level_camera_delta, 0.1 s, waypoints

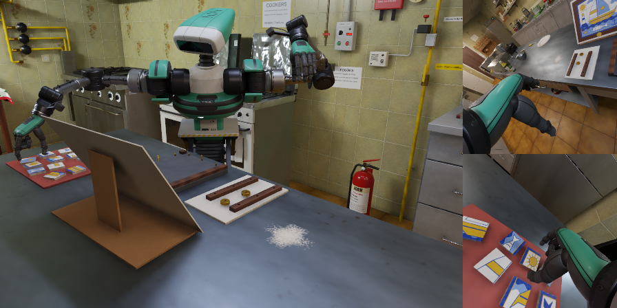R -717 410 1168, -1 100 -3, -65 -2 -76, 45, tips 15 6 124, 15 88 126, 6 44 74, -10 40 66, -22 39 60. L 231 161 1237, 0 99 -14, -3 14 99, 96, tips 15 12 123, 21 -106 124, 4 -106 125, -13 -107 122, -28 -104 102. Base. Camera 468, 0 34 94, 100 1 0

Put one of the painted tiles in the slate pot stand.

R496530500500498500492t500506500i500495500m500500500r500499500l500500500 L505500503500500500500 B500500501
